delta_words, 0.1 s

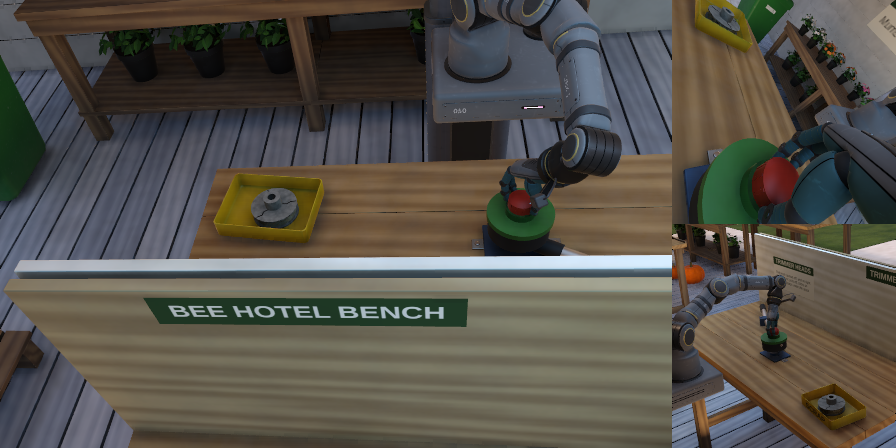R 222 798 732, 0 100 0, -48 0 88, 40, tips 8 12 104, 23 64 106, 3 66 105. Base. Camera 918, -10 74 67, 99 13 0

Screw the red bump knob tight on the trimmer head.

R right 3 away 1 tipaway 0 open 2t498499500i500501500m500502500 B500500500
